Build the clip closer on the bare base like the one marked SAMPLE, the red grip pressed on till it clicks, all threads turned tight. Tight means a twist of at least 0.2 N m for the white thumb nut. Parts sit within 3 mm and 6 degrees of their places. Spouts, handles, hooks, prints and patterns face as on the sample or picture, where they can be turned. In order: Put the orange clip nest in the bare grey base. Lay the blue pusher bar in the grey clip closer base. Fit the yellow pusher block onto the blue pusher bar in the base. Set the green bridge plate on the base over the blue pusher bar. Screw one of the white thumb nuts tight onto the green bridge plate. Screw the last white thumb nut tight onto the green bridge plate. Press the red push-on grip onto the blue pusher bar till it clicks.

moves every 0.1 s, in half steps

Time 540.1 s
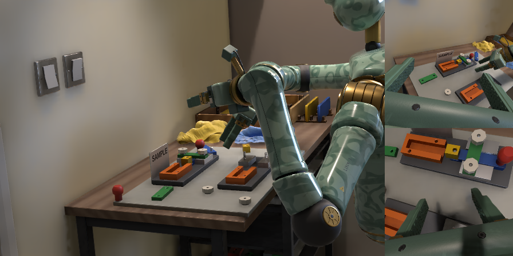C513 R516612695445583498498501600073e582577758 L508565611453527584587500549110e553613534

R485492565501556496500e495440498
R487490564498556494500e496438495
R488492566498556494500e495446493
R487492564498556494500e494454489
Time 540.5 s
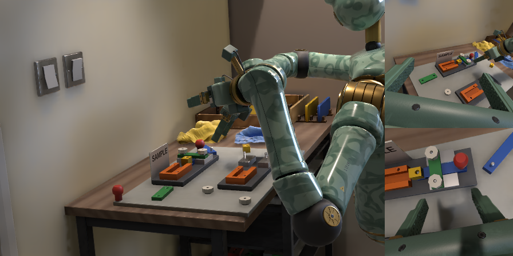C513 R513611707450585517533501594073e581565757 L508564611453527584587500549110e554612534

R489492564498556494500e491466486
R489490564499556496500e491470486
R491492563499556496500e489468483
R490492561497556497500e489474483
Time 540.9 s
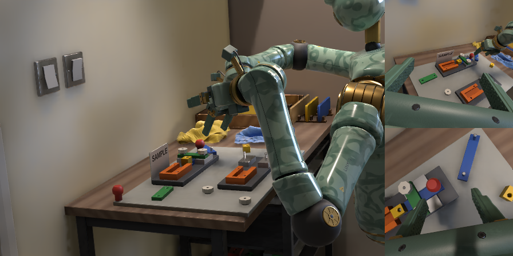C513 R510610723466587535572501569073e580558754 L507565611453527584587500549110e553613534

R491494558497554497500
R494506547497546497500
R495516534497536497500
R498524518497526499500
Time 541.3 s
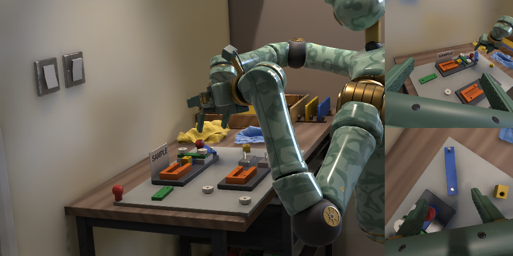C513 R508611733481589542591500541073e577558751 L507565611453527584587500549110e554612534

R502526510500520500500
R501518504500510500500
hold
R500500500500500500500
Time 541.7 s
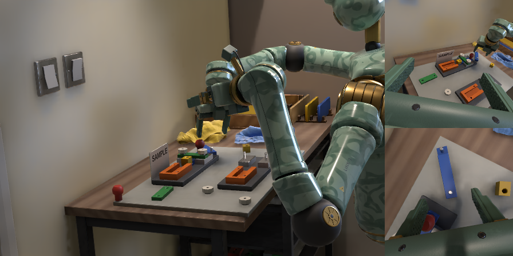C513 R508615734486589543595500532073e576560750 L507565611453527584587500549110e554612534

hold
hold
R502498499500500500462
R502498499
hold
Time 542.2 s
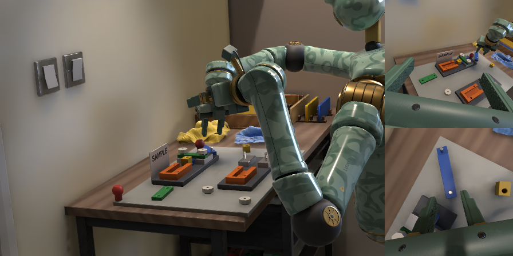C513 R508614734486589543595500532035e576560750 L508565611453527584587500549110e554612534

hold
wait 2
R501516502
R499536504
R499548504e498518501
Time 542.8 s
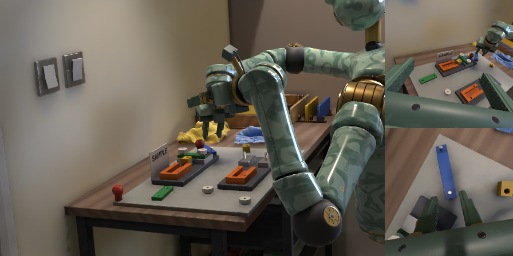C513 R508618734486589543595500532035e576562750 L508565611453527584587500549110e554612534

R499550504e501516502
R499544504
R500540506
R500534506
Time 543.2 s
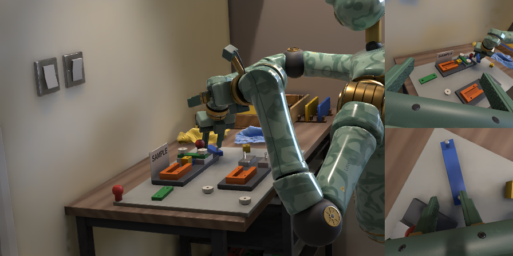C513 R508625735485589543595500532035e575565750 L508564611453527584587500549110e554612534

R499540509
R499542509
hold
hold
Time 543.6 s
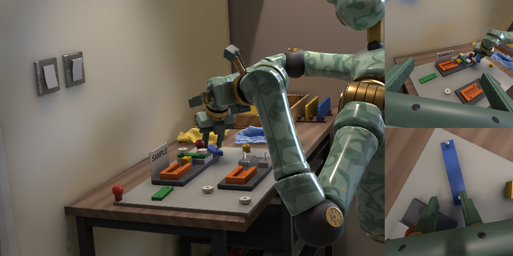C513 R507625735485588545595500532035e575565749 L508564610453526584587500549110e554613535

R499508504498500501500
R501476502
R502450499499500503500
R509436495501498504500
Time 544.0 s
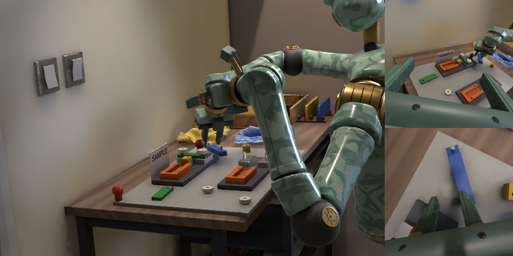C513 R507621736486588545595499532035e575562750 L507565611453527584587500549110e553613534

R521464488508498505500
R529498487511496507500
R526516490510498505500e506490504
R516516496507498502500e501488497
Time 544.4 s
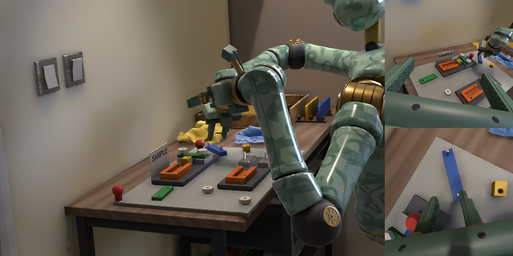C513 R512618733482585549594501534035e577558751 L507565611453527584587500549110e553613534

R506510500
hold
hold
hold
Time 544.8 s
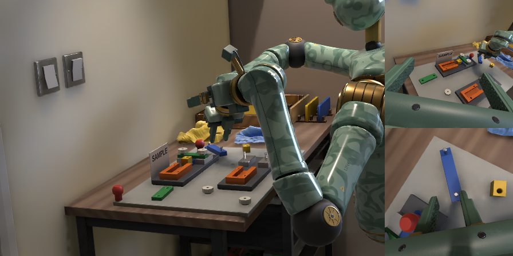C513 R513620733481584551594500534035e577557751 L508565611453527584587500549110e554612534

R509518501500498500514
R517536505500494500500
R516544509500494500500
R510540509500496500500
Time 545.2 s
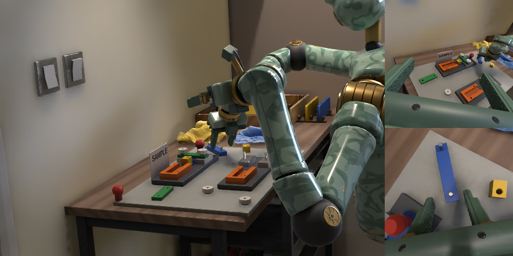C513 R515625734480584551593500537049e578560753 L508565611453527584587500549110e554612534

R503532508
R499522504e497506499
R499510504
hold
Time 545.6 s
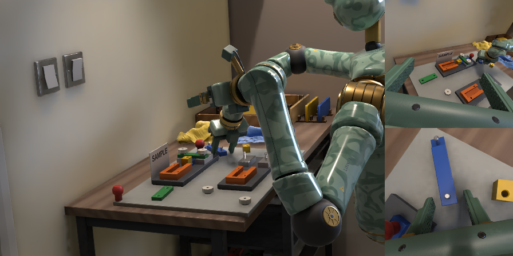C513 R515631735480584551593500538049e578562753 L508565611453527584587500549110e554612534

hold
hold
R500500500500500500468
hold
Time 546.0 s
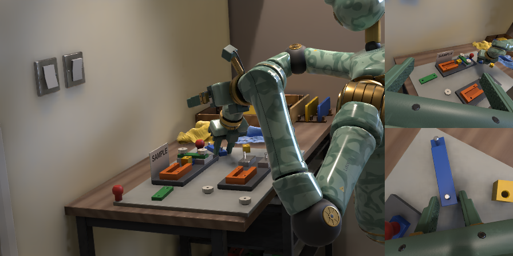C513 R515631736480584550593500538025e578562753 L508565611453527584587500549110e554612534

hold
hold
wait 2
R502482499500498500490
R500460500500496500500
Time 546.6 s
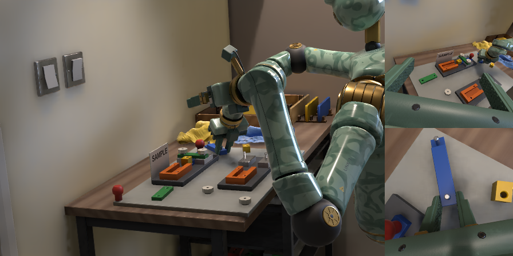C513 R515628736479584550592500539024e579562753 L507565611453527584587500549110e554613534

R499436498500486500500
R499422496500474500500
R505424490500460500500
R511438483500450500500
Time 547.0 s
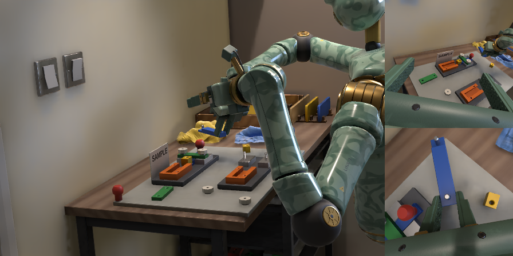C513 R516614734469584544581500558024e584553757 L508565611453527584587500549110e554613534

R517462477501444502500
R520482474501442502500
R523494470500442500500
R524494468499442498500
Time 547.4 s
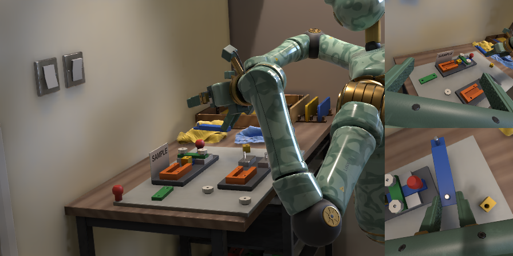C513 R520610728453584527550500587024e594552764 L508565611453527584587500549110e554613534

R524494468500442500500
R525494470500442500500
R527494469498442501500
R526492467498442501500e544506522
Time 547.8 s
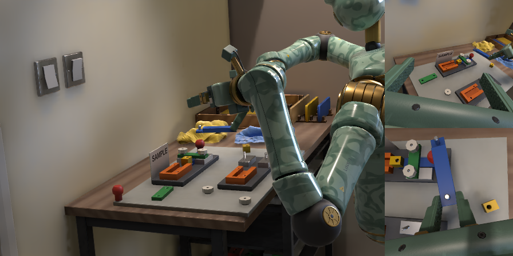C513 R525609722446584508515500599024e603555771 L508565611453527584587500549110e554613534

R528494466500442500500
R529494468500442500500
R531494468500442500500
R531492468500442500500
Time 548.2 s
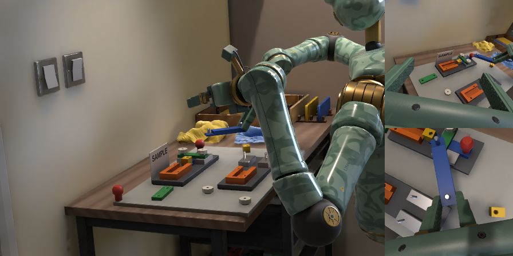C513 R531607714449584482467500594024e611557774 L508565611453527584587500549110e554613534

R531494468500442500500
R531494469500442500500
R533494469499442498500
R534496471499442498500
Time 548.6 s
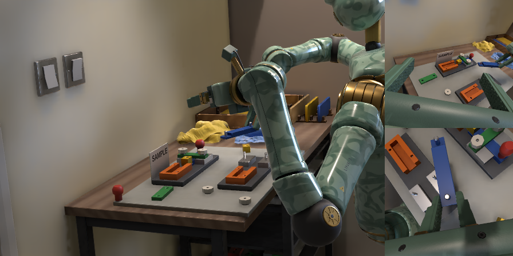C513 R538606708461584462431501573024e614558776 L508565611453527584587500549110e554613534

R532508471500442500500
R529526475500444500500
R522548484500458500500e489518500
R512562493500472500500
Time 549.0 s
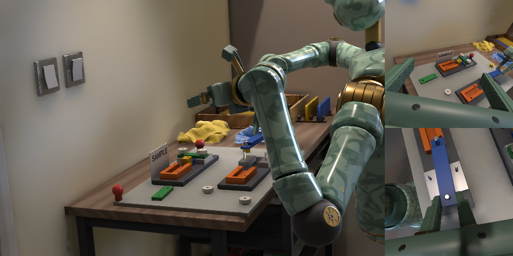C513 R543613703477584451411501545024e613561776 L508565611453527584587500549110e554613534

R506556498500484500500
R502542499500490500500
R500522500
hold
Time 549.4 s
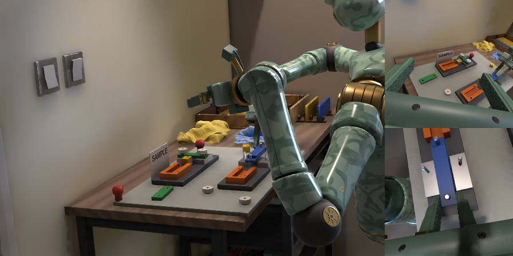C513 R544621703480584450408501539024e611565775 L508565611453527584587500549110e553612534

R502500499
hold
hold
R500502500
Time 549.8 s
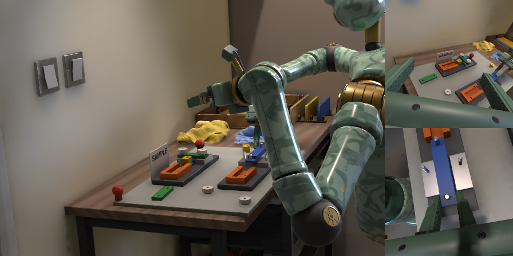C513 R544621703480584450408501539024e611566775 L508565611453527584587500549110e553613534

R500508500
R500510500
R502510499
R502510499
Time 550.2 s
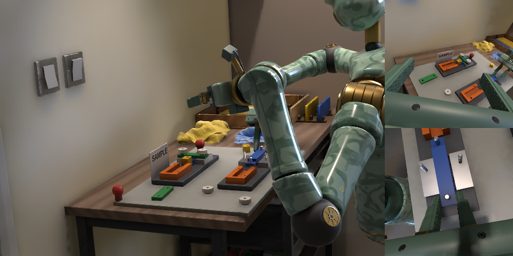C513 R544624703480584450408501539024e611566775 L508565611453527584587500549110e553613534

R500510500
R500510500
R502510499
R502510499
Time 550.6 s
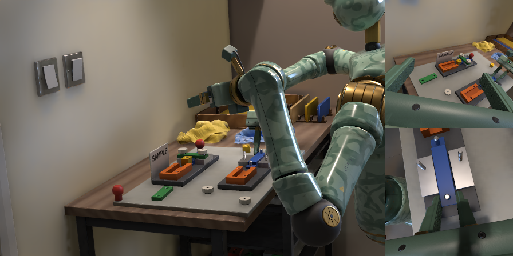C513 R544626703480584450408501539024e611568775 L508565611453527584587500549110e553613534

R502510499
hold
hold
hold
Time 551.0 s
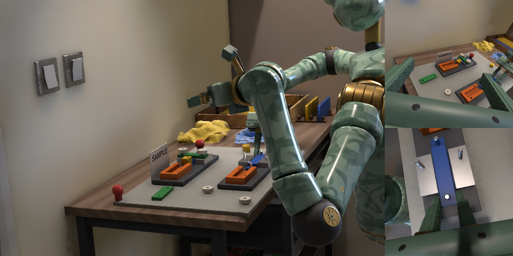C513 R544627703480584450408501539024e611568775 L508565611453527584587500549110e553613534

R500500500500500500521
hold
hold
hold
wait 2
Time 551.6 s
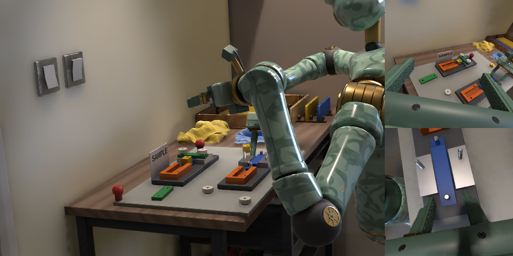C513 R544627703480584450408501539045e611568775 L508565611453527584587500549110e553613534

R500482500500502500500
R500464500500508500500
R498458501498520501500
R497460503498534501500
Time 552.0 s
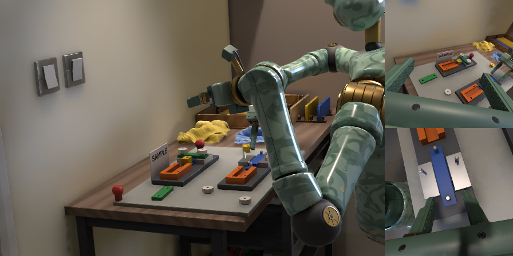C513 R543621703476584451411501545045e612566776 L508565611453527584587500549110e553613534

R493470511499546503500
R490478519499554503500
R487488524498558501500e513486502
R487494528498558501500
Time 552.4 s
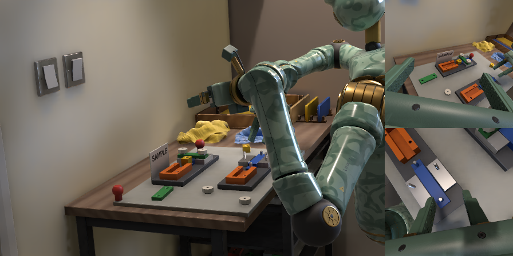C513 R541617707457583465437501578045e616563777 L508565611453527584587500549110e553613534

R485496529499558503500
R488496530499558503500
R489494529499560503500
R489494529501560502500
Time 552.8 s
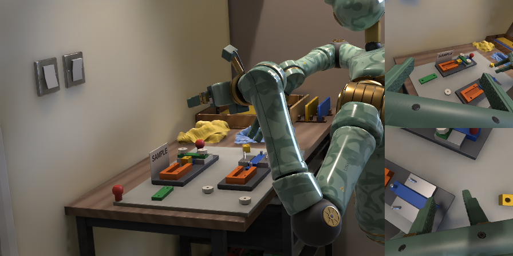C513 R539616713446582482470501595045e616563777 L508565611453527584587500549110e553613534

R489496529501558502500
R490496531499558503500
R493496532499558503500e464484483
R493496532500558500500
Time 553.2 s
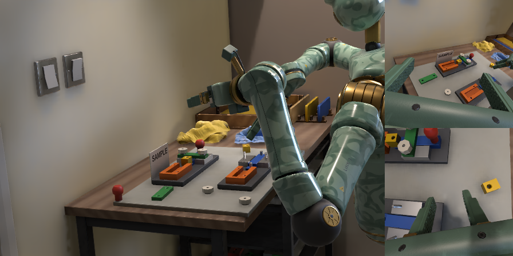C513 R536615721442581509517501598045e610561775 L508564611453527584587500549110e553612534

R494494530500558500500
R496496529501558502500
R496496531503558501500
R496496531503558501500
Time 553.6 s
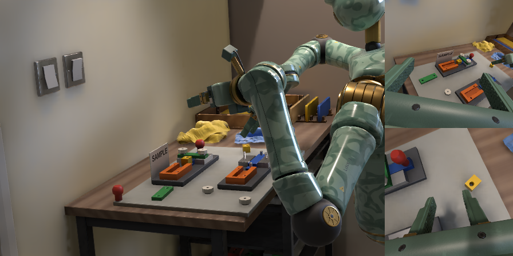C513 R535614727451581533557501582045e601558770 L508565611453527584587500549110e553612534

R498496529503558501500e457466469
R499496528503558501500e460456466
R499494528502558499500e463454462
R499496528500558500500e465466464
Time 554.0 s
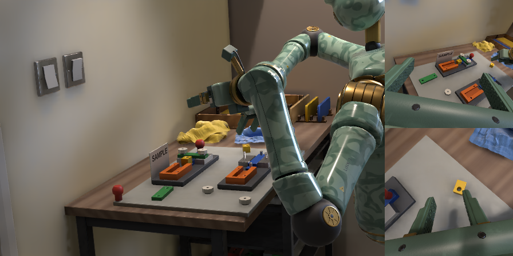C513 R534614733469580551586500552045e592550763 L508564611453527584587500549110e554612534

R499496526501558502500e468484469
R501502525502556499500
R501510521502548499500
R504520518502538499500
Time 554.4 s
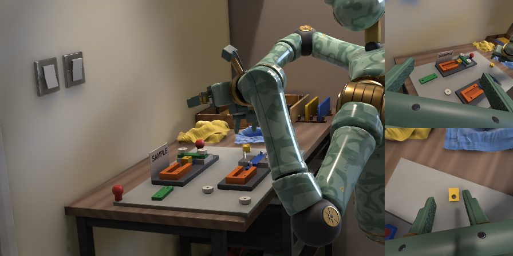C513 R534615738490579560599500516045e586549757 L507565611453527584587500549110e553612534

R505524515502526499500
R504524511500518500500
R502516506501510502500
hold
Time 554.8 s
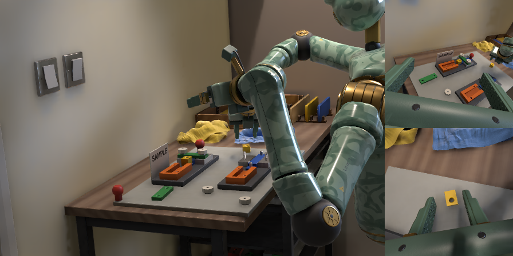C513 R535619740497579562600500504045e584552756 L508565611453527584587500549110e553612534

R500498500500500500500
R500498500
hold
hold
hold
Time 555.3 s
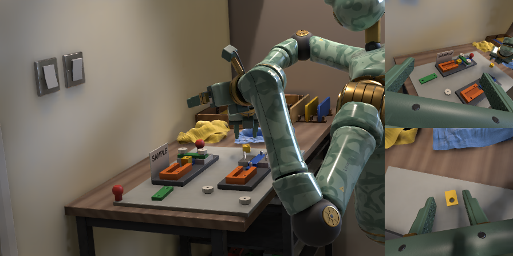C513 R535619740498579561600500504045e583552756 L508565611453527584587500549110e553613534

R502516506
R503536509
R502544512
R500538513e495510498
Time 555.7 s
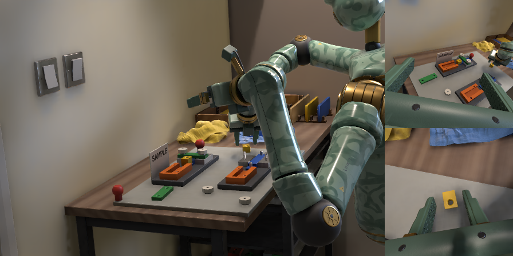C513 R535626742498579561600500504045e583556757 L507565611453527584587500549110e553613534

R502528510
R502520506
R501512504500500500500
hold
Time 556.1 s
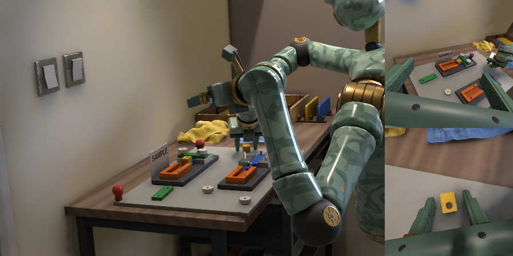C513 R535630744498579561600500504045e583557757 L508565611453527584587500549110e553613534

hold
hold
R502498499500500500469
hold
hold
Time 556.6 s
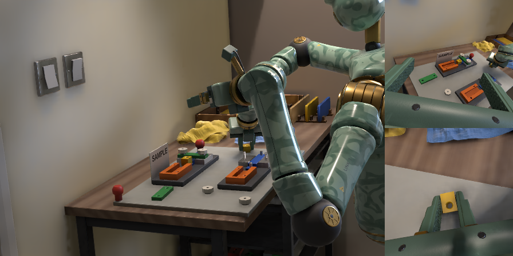C513 R535630744498579561600500504021e583557757 L508565611453527584587500549110e553613534

hold
hold
hold
R500482500500498500490
R500460500500494500500
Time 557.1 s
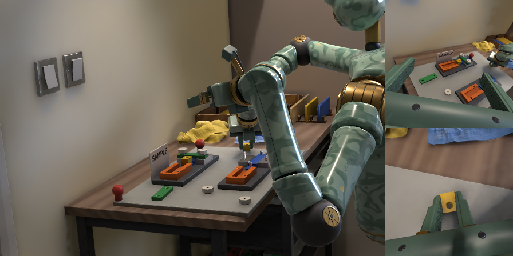C513 R535628744497579561600500505021e583556757 L507565611453527584587500549110e553613534

R499440498500480500500
R496430495500466500500
R493438481500454500500
R493456469500446500500
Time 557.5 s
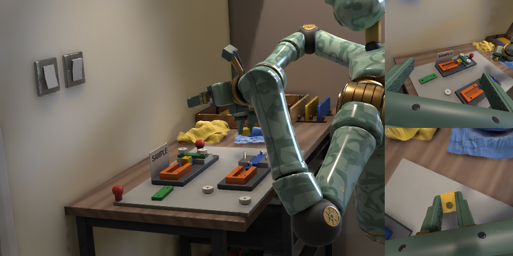C513 R534615741481579558595500532021e589548760 L508565611453527584587500549110e553613534

R492474456500442500500
R492486450501442502500
R493492445501442502500
R492494443500440500500
